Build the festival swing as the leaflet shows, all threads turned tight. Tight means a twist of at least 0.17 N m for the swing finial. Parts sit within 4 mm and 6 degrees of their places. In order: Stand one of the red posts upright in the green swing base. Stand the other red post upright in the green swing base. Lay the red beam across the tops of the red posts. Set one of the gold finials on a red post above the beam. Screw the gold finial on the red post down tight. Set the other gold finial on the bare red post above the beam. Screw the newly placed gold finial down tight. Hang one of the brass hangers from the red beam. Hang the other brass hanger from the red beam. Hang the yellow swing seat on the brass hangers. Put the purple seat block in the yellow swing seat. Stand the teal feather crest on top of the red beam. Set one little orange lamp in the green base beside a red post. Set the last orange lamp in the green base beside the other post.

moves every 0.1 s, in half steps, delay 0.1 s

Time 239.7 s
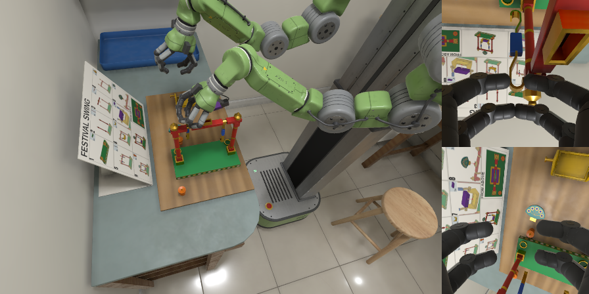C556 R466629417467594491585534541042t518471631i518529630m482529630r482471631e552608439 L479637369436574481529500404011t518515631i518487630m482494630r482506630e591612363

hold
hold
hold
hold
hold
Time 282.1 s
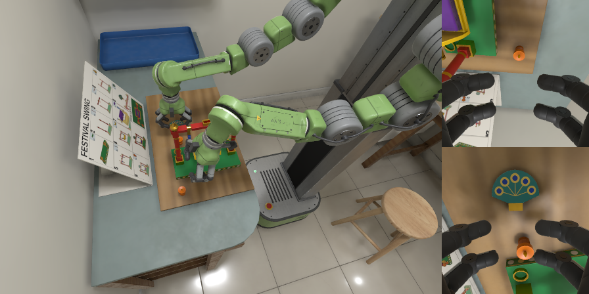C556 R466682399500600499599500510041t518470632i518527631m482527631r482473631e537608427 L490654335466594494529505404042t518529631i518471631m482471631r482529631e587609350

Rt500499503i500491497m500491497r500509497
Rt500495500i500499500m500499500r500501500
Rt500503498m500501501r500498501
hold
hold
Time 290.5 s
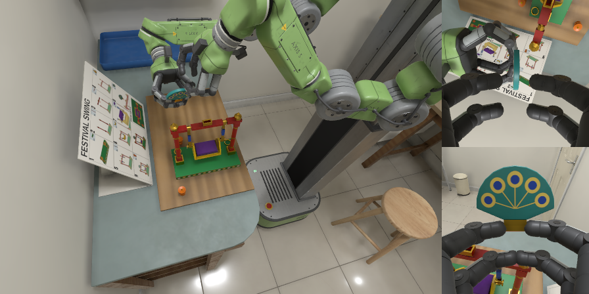C556 R477620367537531412410487458017t518484630i518517630m482507630r482495630e530591437 L486595365449586509536531412026t518521631i518479631m482480630r482521630e578591357

L494512498504500500500
L484526497506502498500
L482530499
L484528501
R504498500 L488526503
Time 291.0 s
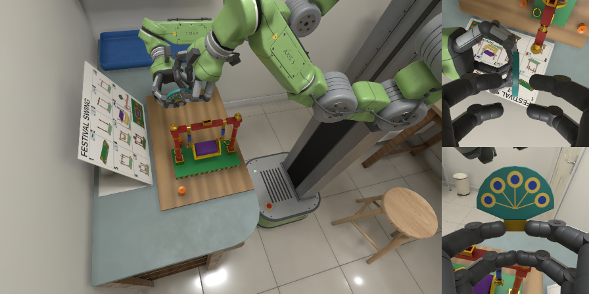C556 R477620367537531412410487458017t518484630i518517630m482507630r482495630e530591437 L483601364450586512536533413026t518521631i518479631m482480630r482521630e576593356

L490522503
L496512502
hold
L504500500
hold
Lt500496500i500503500m500503500r500498500
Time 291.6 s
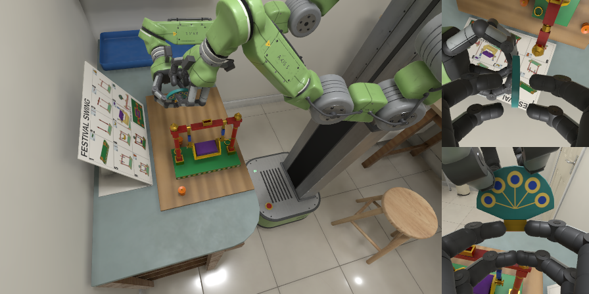C556 R477620367537531412410487458017t518484630i518517630m482507630r482495630e530591437 L480605365450586512536533413026t518521631i518479631m482480630r482521630e575595356

Lt500494500i500505500m500505500r500495500
Li500505500
Lt500497500i500505500m500505500r500495500
Lt500498500i500505500m500505500r500495500
Lt500497500i500505500m500505500r500495500
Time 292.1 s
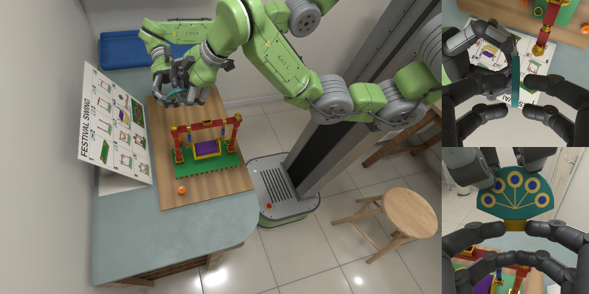C556 R477620367537531412410487458017t518484630i518517630m482507630r482495630e530591437 L480605365450586512536533413014t518515631i518485631m482485630r482515630e575595356

Lt500497500i500505500m500505500r500495500
Lt500496500i500505500m500505500r500495500
Lt500496500i500505500m500505500r500495500
Lt500501500i500501500m500501500r500499500
Lt500498498i500506496m500505497r500495497
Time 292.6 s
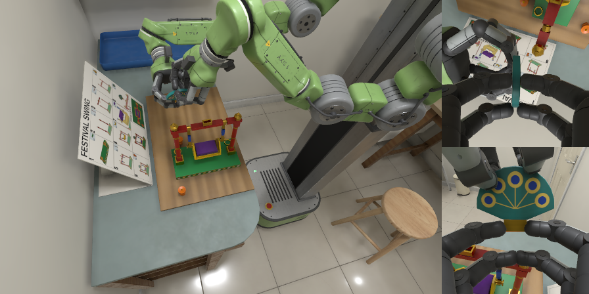C556 R477620367537531412410487458017t518484630i518517630m482507630r482495630e530591437 L480605365450586512536533413005t518511631i518490632m482491631r482510631e575595356

Lt500494495i500511492m500510493r500490493
Lt500491493i500514490m500514490r500486490
Lt500492495
Lt500494496i500511493m500512492r500487492
Lt500495498i500509495m500510494r500489494
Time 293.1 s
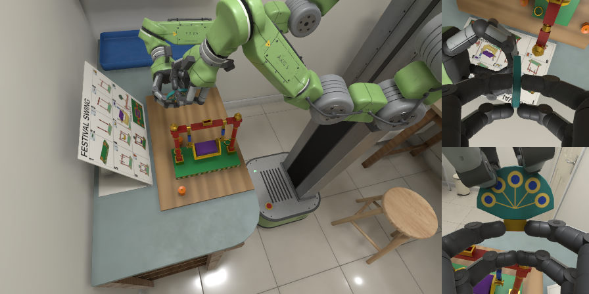C556 R477620367537531412410487458017t518484631i518517630m482507630r482495630e530591437 L480605365450586512536533413003t518511630i518491630m482491631r482510630e575595356

hold
Rt500504498i500494498m500495497r500505497 Lt500495497
Rt500501499i500498499m500498499r500502499
Rt500499500i500501500m500501500r500499500
Rt500499500m500501500
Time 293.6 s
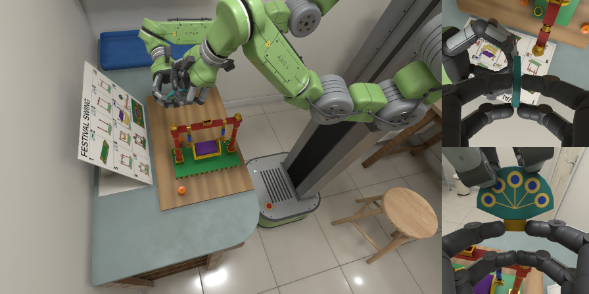C556 R477620367537531412410487458018t518483631i518517630m482507630r482495630e530591437 L480605365450586512536533413003t518511630i518491630m482491631r482510631e576595356

Rt500498500i500502500m500502500r500498500
Rt500498500i500502500m500502500r500498500
Rt500495500i500506500m500507500r500493500
Rt500491500i500511500m500516500r500483500
Rt500493500i500509500m500515500r500483500
Rt500497500i500504500
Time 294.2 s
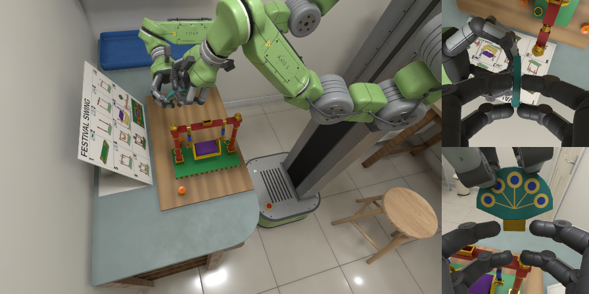C556 R477620367537531412410487458032t518476631i518524630m482515630r482486630e530591437 L480605365450586512536533413003t518511630i518491630m482491631r482510631e576595356

Ri500499500
Rt500501500
Ri500498500
hold
hold
R495492518 L518488499498500498500
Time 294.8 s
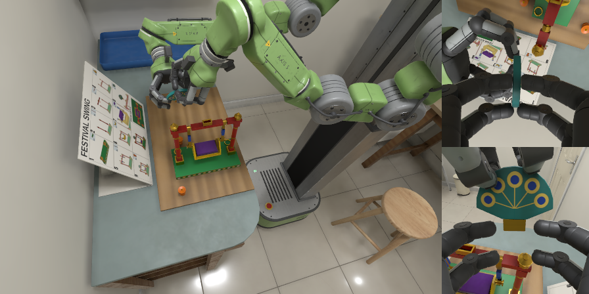C556 R477620367537531412410487458036t518474631i518526630m482525630r482474630e530591437 L480605365450586512536533413003t518511630i518491630m482491631r482510631e575595356

R488484539500500502500 L536484498494502494500
R487480553507500514500e493490520 L546516505485508489500
R490480557516498527500e503494520 L553554515477512483500i500510494m500512492r500488492
R495482548525494545500e517500511 L555570517473512480500t500496498i500509496m500511493r500489493
R500488536532490558500e528506500 L551570513473512480500t500495498i500510495m500512492r500488492
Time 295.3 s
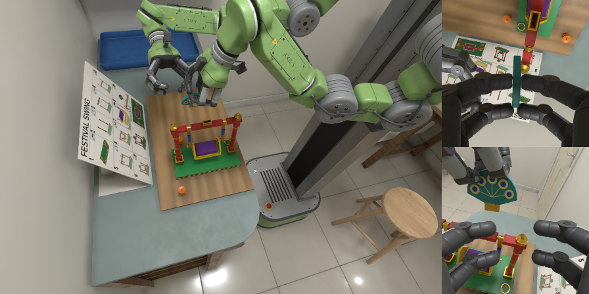C556 R473616379532543416413477456036t518474631i518526630m482525630r482474630e530589441 L491611366459591503533518407003t518511630i518491630m482491631r482510631e580596358

R504490530536486562500e530512492 L543558509479510483500t500496498i500509496m500511493r500489493e509510509
R504490528540484562500 L530542506485506487500i500508495
R504490528542480559500 L516520501494504492500
R506492528544478555500 L506506498
R506494528547476553500
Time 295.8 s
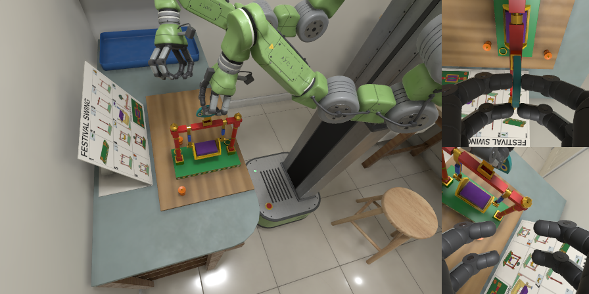C556 R473615389506580441443454432036t518474631i518526630m482525630r482474630e539593440 L499623368470595492527500404003t518511630i518491631m482491631r482510631e585600361

R506494528549476551500
R506494528549476547500 L504498500
R506494526547476541500e530518474
R503496520540480532500
R503498514529486522500 L502498500
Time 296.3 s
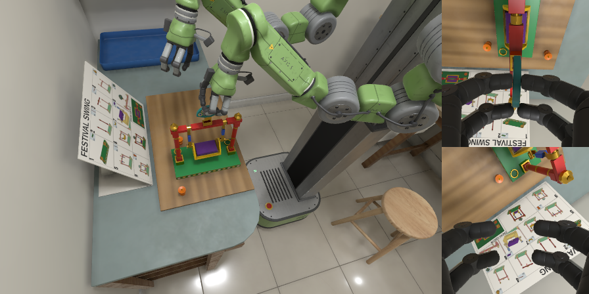C556 R472614397475594478479472406036t518474631i518526630m482525630r482474630e547598434 L499623368470595492527500404003t518511630i518491631m482491631r482510631e585600361

R503500508517492511500
hold
hold
hold
L504506504498498500500
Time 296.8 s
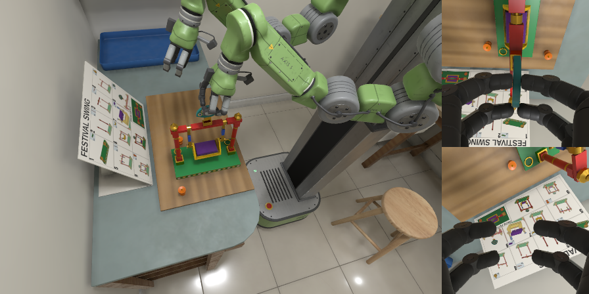C556 R472614399469594486486481403036t518474631i518526630m482525630r482474630e550600431 L499623368470595492527500404003t518511630i518491631m482491631r482510631e585600361

L506514504496496502500
L506516504
L504514502
L502516500
L502516498
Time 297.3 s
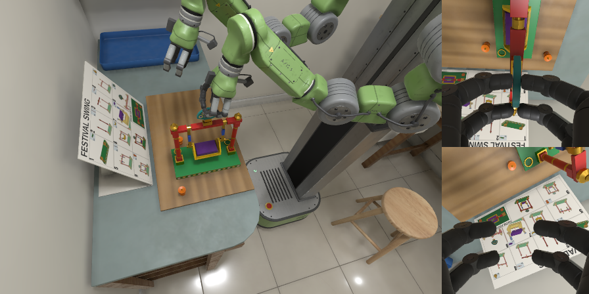C556 R472614399469594486486481403036t518474631i518526630m482525630r482474630e550600431 L499626369469595490529499404003t518511630i518491631m482491630r482510630e586602362

L504512500t501495497i500509494m500512491r500487491
R504498500 Lt501494497i500511494m500513491r500486491
Lt500496498i500508496m500511493r500488493
hold
Lt500497498i500506496m500508495r500491494
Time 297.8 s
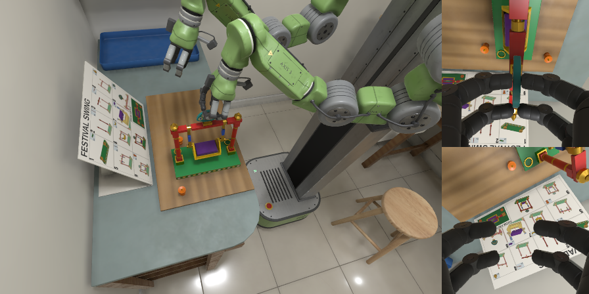C556 R472614399469594486486481403036t518474631i518526630m482525630r482474630e550600431 L499628369470595490529499404003t519511631i518491631m482491630r482510630e587603362

Lt500499499i500502498m500503498r500497498
Lt501500500i500499500m500499500r500501500
Lt500501500i500499500
Lt500502499i500499499m500498500r500502500
Lt500503499i500498499m500497500r500503500
Lt500506499i500493499m500493500r500506500
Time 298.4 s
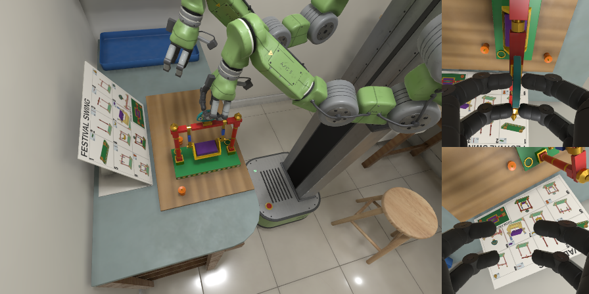C556 R472614399469594486486481403036t518474631i518526630m482525630r482474630e550600431 L500628369470595490529499404007t519513630i518490631m482490630r482512630e587603362

Lt500506500i500491500m500492500r500507500
Li500493500
hold
Li500499500
hold
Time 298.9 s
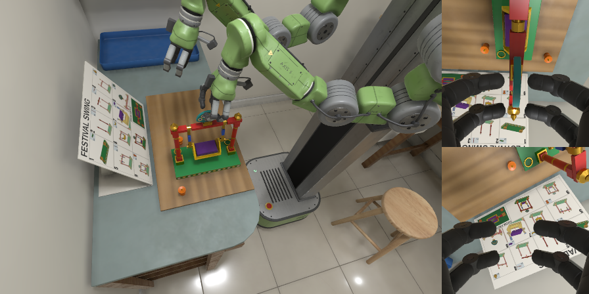C556 R472614399469594486486481403036t518474631i518526630m482525630r482474630e550600431 L500628369470595490529499404023t519520630i518481630m482481630r482519630e587603362

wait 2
Rt500498502i500502502m500502502r500498502
Rt500490509i500512511m500512511r500488511
Rt500475516i500529517m500530517r500471517
Rt500460513i500536513m500536513r500464513
Ri500530505m500530505r500470505
Rt500480500i500520500m500520500r500480500
Rt500491499i500510499m500511499
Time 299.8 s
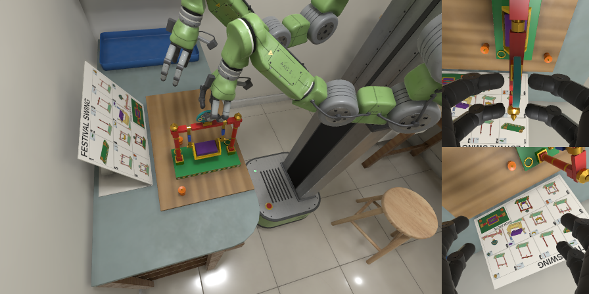C556 R472614399469594486486481403113t518435648i518564648m482563648r482437648e550600431 L500628369470595490529499404023t519520630i518481630m482481630r482519630e587603362

Rr500495499
hold
R502510500502492500500t500509500i500495500m500494500r500505500 L504488500
R502528498506478500500t500512500i500489500m500488500r500511500 L506470500
R502550494510464499500t500511499i500489500m500488500r500512500 L501454492502500500500
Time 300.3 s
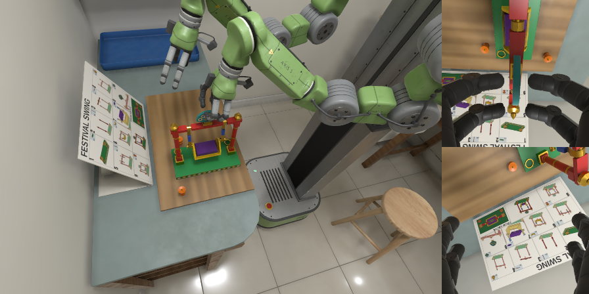C556 R472616399470594486491482402123t518432648i518570647m482570647r482430647e550601431 L500627369470595490529499404023t519520630i518481630m482481630r482519630e587603362

R501570492514450499500t500508499i500490499m500489499r500511499 L488446475504500502500
R501584492516440497500t500506500i500490500m500489500r500511500 L471452456506500504500
R501590490514436497500t500505500i500489500m500489500r500511500 L458468439510502503500
R499590490512434499500t500505500i500488500m500488500r500512500 L458480439510502503500
R501590490512434499500t500506500i500489500m500488500r500512500 L467486452508502505500
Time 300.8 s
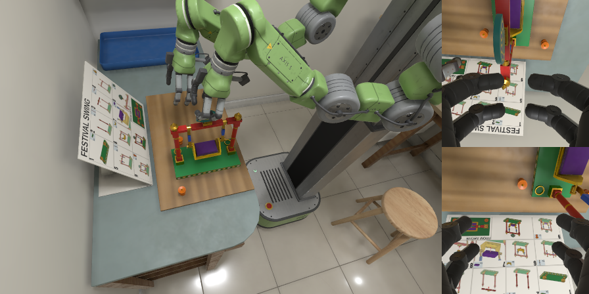C556 R472637397480597485541494409092t518444647i518552647m482551647r482448647e549610432 L493616358468595496528506404023t519520630i518481630m482481630r482519630e580596358

R503588492510434499500t500507500i500489500m500488500r500512500 L482490471
R503588492508434499500t500508500i500488500m500488500r500512500 L495494488
R502586494506434500500t500509500i500488500m500488500r500512500
R502584494504436500500t500509500i500488500m500494500r500510500
R502574494502446502500t500509500i500495500m500495500r500505500
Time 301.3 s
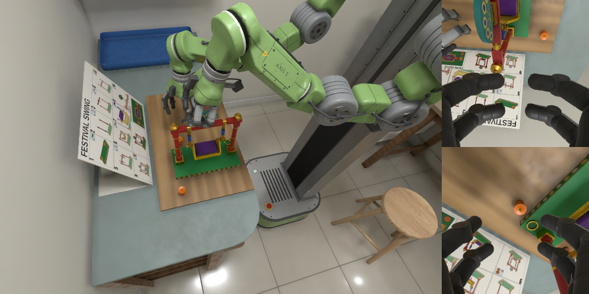C556 R472662394492598483587499450062t518456647i518535647m482533647r482466647e548617432 L489614353466594499527509404023t519520630i518481630m482481630r482519630e577594354

R502556494502458502500t500511500i500495500m500496500r500504500
R502532496502474502500t500504500i500498500m500498500r500502500
R502510498500488502500t500507498i500487497m500487497r500513497
Rt500503500i500499500m500499500r500501500
R504498500t500504499i500497499m500496499r500503499
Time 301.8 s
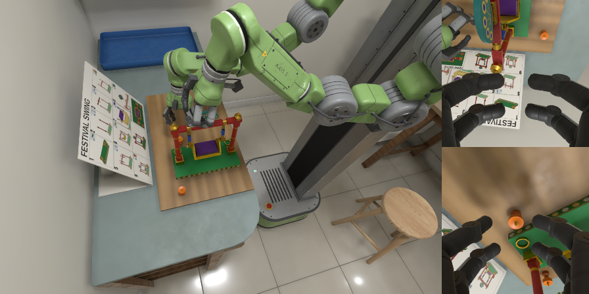C556 R472673393496598483597500476040t518468646i518524646m482525646r482476646e547618432 L489614353466594499527509404023t519520630i518481630m482481630r482519630e577594354

Rt500502501i500505501m500505501r500495501
R502508500
R502524498m500503501 L502500500
R500540494
R499552492r500499500
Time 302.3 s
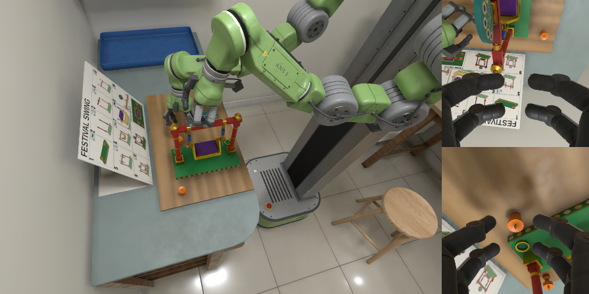C556 R472677393496598483597500476041t518471647i518528647m482528647r482472646e547618431 L489614353466594499527509404023t519520630i518481630m482481630r482519630e577594354

R502552494500502500500
R502546496
R502534496
R502526498
R502514498
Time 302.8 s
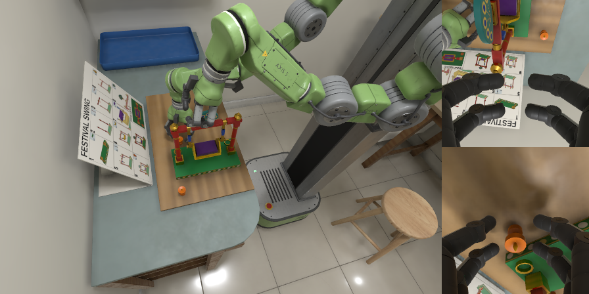C556 R472690391496598483597499475041t518471647i518528647m482529647r482472646e546618430 L489614353466594499527509404023t519520630i518481630m482481630r482519630e577594354

hold
hold
R502498502
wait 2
Rt500503500i500497500m500497500r500502500
Rt500509500i500492500m500491500r500508500
Rt500507500i500495500m500494500r500506500
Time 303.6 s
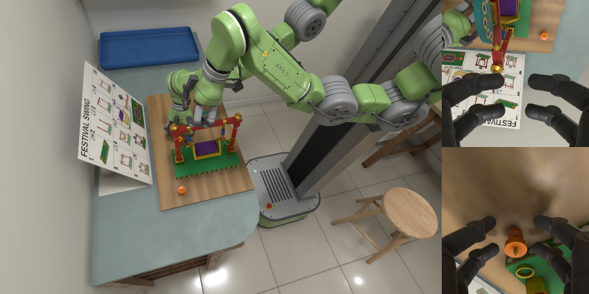C556 R472691391496598483597500475040t518472647i518528647m482528647r482472646e546618430 L489614353466594499527509404023t519520630i518481630m482481630r482519630e577594354

Rt500505498i500493498m500493498r500507498
Rt500502500i500498500m500498500r500501500
Rt500504500i500496500m500495500r500504500
Ri500497501m500501501r500498501
Rt500501500i500499500m500499500r500501500
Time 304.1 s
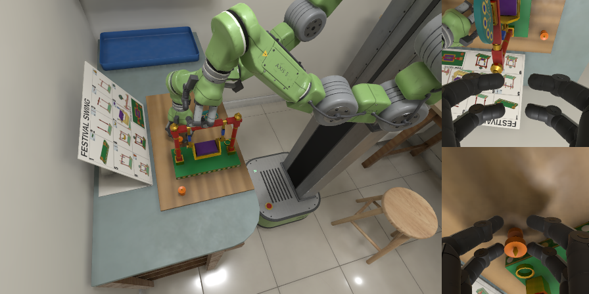C556 R472691391496598483597500475024t518481646i518520646m482521647r482478646e546618430 L489614353466594499527509404023t519520630i518481630m482481630r482519630e577594354

Rt500504499i500493498m500491497r500508498
Rt500509496i500486494m500483493r500516494
Rt500511495i500483493m500480492r500520493
Ri500489495r500519493
Rt500503499i500496498m500482493r500518493
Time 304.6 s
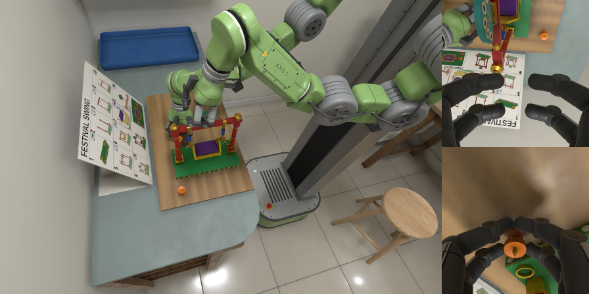C556 R472691391496598483597500475000t518491642i518505641m482518646r482480646e546618430 L489614353466594499527509404023t519520630i518481630m482481630r482519630e577594354

Rt500498501i500503502m500487496r500513496
Rt500492503i500512504m500497499r500503499
Ri500511504
Rt500498501i500503501m500491497r500509497
R502496500t500506497i500491496m500484494r500516494
R502484502502498500500t500509497i500487495m500481493r500519493
